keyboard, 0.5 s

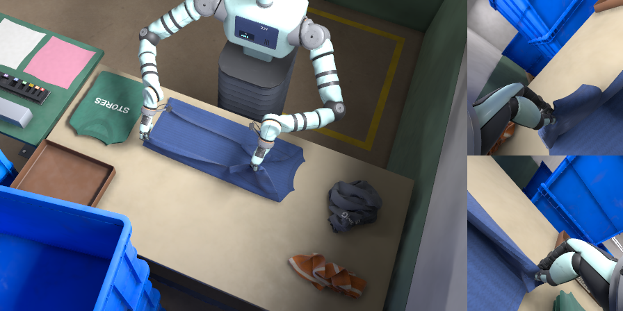R -292 1795 1039, -5 99 -13, -37 -14 -92, 0, tips 11 29 105, 17 40 105, 3 42 106. L 167 1696 860, 0 100 -1, 38 1 93, 0, tips 12 -30 105, 18 -41 105, 4 -40 105. Base. Camera 2671, 4 88 47, 100 -5 0

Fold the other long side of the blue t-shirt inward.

R> d10 f7 w26 k3 j1 L> d30 f22 w74
